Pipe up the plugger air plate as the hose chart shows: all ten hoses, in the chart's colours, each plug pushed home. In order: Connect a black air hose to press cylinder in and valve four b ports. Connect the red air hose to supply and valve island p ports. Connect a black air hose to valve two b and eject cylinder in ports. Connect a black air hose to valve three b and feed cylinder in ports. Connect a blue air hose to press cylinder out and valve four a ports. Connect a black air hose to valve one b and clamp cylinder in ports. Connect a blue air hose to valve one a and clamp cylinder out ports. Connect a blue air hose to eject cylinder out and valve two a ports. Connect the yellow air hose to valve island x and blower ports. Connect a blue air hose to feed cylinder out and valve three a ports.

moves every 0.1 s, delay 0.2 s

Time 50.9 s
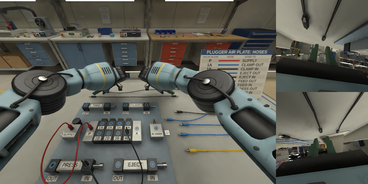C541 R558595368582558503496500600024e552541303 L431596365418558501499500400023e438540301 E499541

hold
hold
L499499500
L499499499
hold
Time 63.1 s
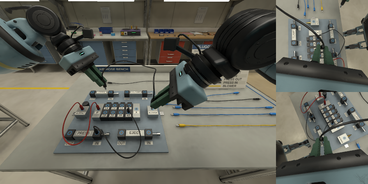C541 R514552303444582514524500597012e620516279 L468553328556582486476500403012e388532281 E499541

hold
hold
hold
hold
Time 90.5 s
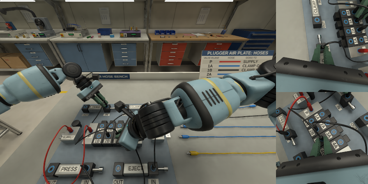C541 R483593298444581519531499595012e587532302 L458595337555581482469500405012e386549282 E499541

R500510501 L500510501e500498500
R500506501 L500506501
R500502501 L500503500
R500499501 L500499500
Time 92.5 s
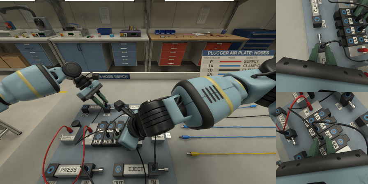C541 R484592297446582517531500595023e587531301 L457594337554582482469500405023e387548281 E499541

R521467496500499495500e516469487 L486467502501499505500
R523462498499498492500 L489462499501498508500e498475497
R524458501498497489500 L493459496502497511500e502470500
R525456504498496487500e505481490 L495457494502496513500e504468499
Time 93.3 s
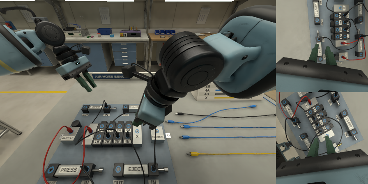C541 R503563298466593512524497597023e598511292 L449564335534593488476497403023e387530280 E499541

R552497512497496482500e516497490 L496499486502496517500
R555501513497495482500e517500490 L495501484502495517500
R556503513497495482500e517502490 L495503484503495518500
R557502513497495482500e516502490 L495502484503495518500
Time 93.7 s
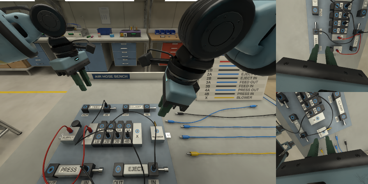C541 R524558302489599507517495598023e604507286 L448560329510599493484495401023e389521279 E499541

R557501513498495482500e514502491 L496501484502495517500
R556502513498495481500e513503492 L495502484502495517500
R556502514497495481500e512503492 L495502483502496518500
R556501514497495482500e512504491 L495501483503496517500e513484502
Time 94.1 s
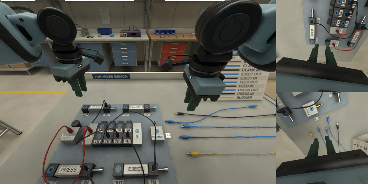C541 R548559308515599503508495600023e612508282 L446561322484599497493496400023e391516279 E499541

R555500513498496482500e512504491 L496500484503495516500e515478499
R552501512498496483500e511504492 L496500485502495516500e516481500
R540500510498497487500 L497500488501497513500
R527500507499498491500 L498500492501498508500
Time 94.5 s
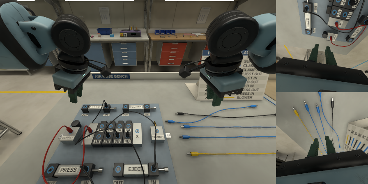C541 R572559313540592501500498600023e618510278 L444561315460591499500499400023e397509279 E499541

R515500504499498494500 L498500496501499504500
hold
L500500500
hold
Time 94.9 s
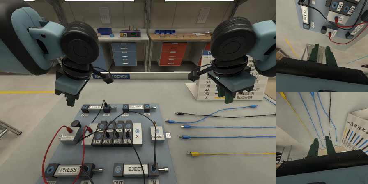C541 R582559316550587501497501600023e621511276 L443560312450586499503501400023e401505280 E499541

hold
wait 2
B500498500
B499495500
L501500500 B499491500
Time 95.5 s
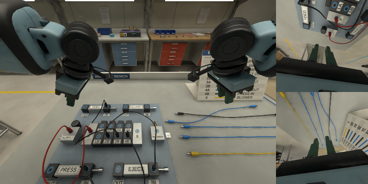C541 R582559316550587501497501600023e621511276 L443560312450587499503500400023e401505280 E499541

B498488500
B497485500
B497483500
B497480500
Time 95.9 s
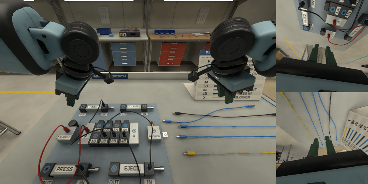C541 R582559316550587501497501600023e620511276 L443561312450587499503500400023e400505280 E499541

B496478500
B496475500
B496473500
B495471500
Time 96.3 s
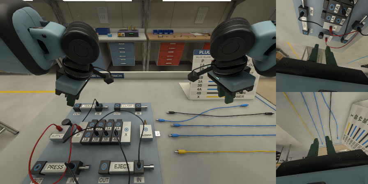C541 R582559316550587501497501600023e619511276 L443561312450587499503500400023e399505280 E499541

B494469500
B494467500
B494465500
B494464500
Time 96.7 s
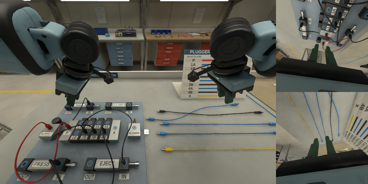C541 R582559316550587501497501600023e619511276 L443561312450587499503500400023e399505280 E499541

B494463500
B494462500
B494461500
B494461500
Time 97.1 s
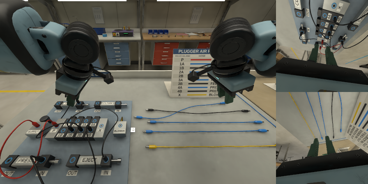C541 R582559316550587501497501600023e619511276 L443561312450587499503500400023e399505280 E499541

B493461500
B493461500
B493461500
B494462500
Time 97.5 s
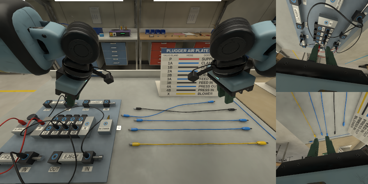C541 R582559316550587501497501600023e619511276 L443561312450587499503500400023e399505280 E499541

B494463500
B494464500
B494465500
B494466500
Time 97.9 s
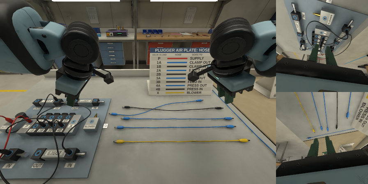C541 R582559316550587501497501600023e619511276 L443561312450587499503500400023e399505280 E499541

B495468500
B495470500
B495472500
B496475500
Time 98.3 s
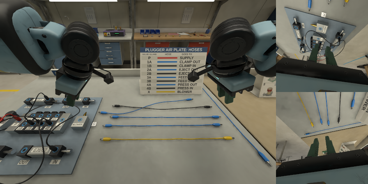C541 R582559316550587501497500600023e619511276 L443560312450587499503500400023e399506280 E499541

B497478500
B497480500
B497482500
B497485500
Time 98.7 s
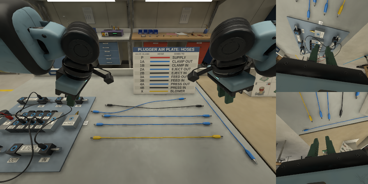C541 R582559316550587501497501600023e619511276 L443560312450587499503500400023e399505280 E499541

B498488500
R499500500 B498491500
B499494500
hold
